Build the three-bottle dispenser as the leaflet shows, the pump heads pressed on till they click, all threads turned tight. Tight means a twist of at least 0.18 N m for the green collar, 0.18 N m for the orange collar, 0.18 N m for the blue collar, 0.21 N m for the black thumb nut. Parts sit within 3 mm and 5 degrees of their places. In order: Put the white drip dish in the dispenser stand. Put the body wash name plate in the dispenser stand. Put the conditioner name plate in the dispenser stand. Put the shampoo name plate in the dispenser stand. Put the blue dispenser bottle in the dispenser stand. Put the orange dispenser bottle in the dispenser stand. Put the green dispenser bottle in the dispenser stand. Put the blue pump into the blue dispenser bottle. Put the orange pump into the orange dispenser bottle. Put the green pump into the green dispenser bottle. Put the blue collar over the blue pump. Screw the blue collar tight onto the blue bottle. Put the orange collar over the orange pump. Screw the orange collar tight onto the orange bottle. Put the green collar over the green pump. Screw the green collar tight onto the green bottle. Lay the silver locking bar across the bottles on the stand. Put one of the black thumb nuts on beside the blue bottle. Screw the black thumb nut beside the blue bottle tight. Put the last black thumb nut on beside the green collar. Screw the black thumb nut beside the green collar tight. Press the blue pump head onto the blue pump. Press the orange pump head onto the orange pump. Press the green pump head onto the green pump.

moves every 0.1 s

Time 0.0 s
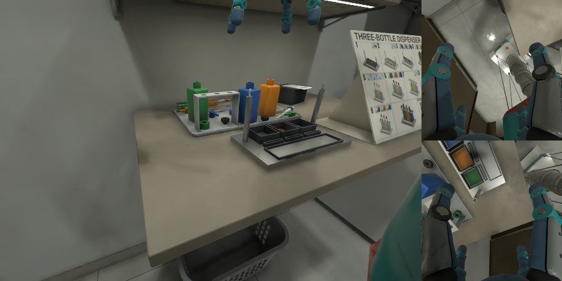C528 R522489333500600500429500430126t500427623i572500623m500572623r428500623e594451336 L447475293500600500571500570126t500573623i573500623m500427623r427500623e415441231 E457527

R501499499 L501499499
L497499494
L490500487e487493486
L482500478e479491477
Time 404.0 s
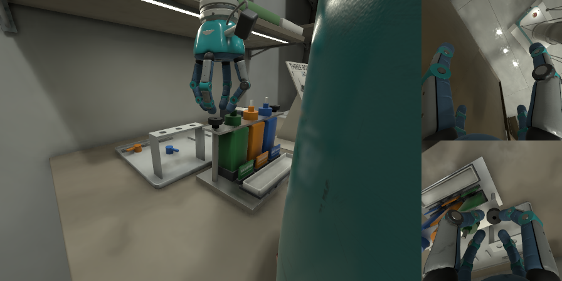C522 R504514328500600499405500531033t500477623i523500623m500523623r477500623e572455353 L392487174500600500549500587126t500573623i573500623m500427623r427500623e422452111 E440520

R498511497500445500500e493505504
R498515498500449500500e495506504
R499510499500468500500e495503502
R501503499500488500500e497501500
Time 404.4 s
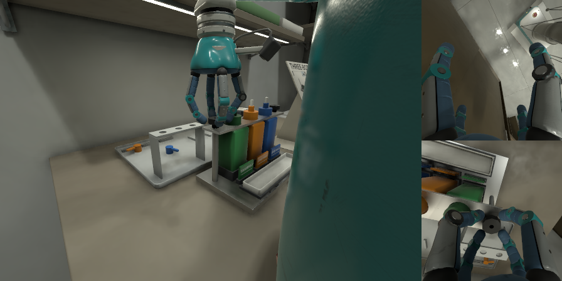C522 R503519327500600499404500473033t500477623i523500623m500523623r477500623e570457355 L392486174500600500549500587126t500573623i573500623m500427623r427500623e422452111 E440520

hold
hold
R501499500500502500500t500504500i496500500m500497500r504500500
R500499500500503500500m500496500r505500500
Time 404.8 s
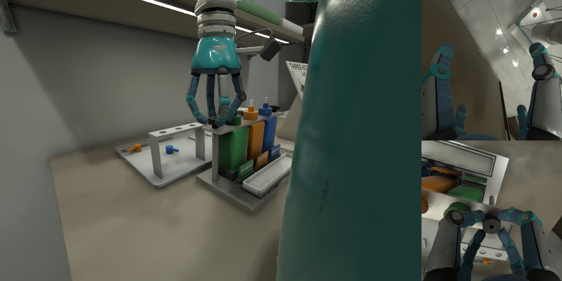C522 R503519327500600499403500474030t500478623i522500623m500522623r478500623e570456355 L392486174500600500549500587126t500573623i573500623m500427623r427500623e422452111 E440520

R500499500500504500500t500504500i496500500m500496500
R500498500500508500500t500505500i495500500m500496500r505500500
R501498500500526500500i495500500m500496500r505500500
R501499499501545500500t500501500i495500500m500495500r501500500
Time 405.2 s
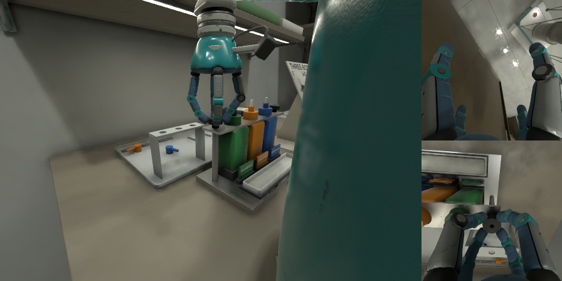C522 R503518327500600499400500502023t500482624i518500624m500519623r482500624e570456355 L392486174500600500549500587126t500573623i573500623m500427623r427500623e422452111 E440520

R501499499501554500500t500503499i495500498m500495498r505500498
R501499499500555500500t500509495i487500493m500487493r514500493
R501499500500555500500t500515492i479500488m500479488r523500487
R501499499500556500500t500515492i478500487m500478487r524500486
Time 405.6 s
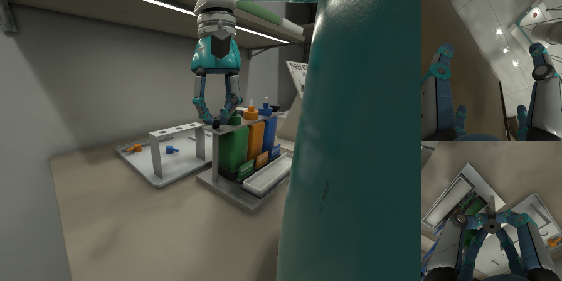C522 R503519327501600499433501574021t500484622i517500623m500517623r483500623e570457355 L392487174500600500549500587126t500573623i573500623m500427623r427500623e422452111 E440520

R501499499500556500500r522500487
R501498499501556500500
R501498499501556500500
R501498499500555501500
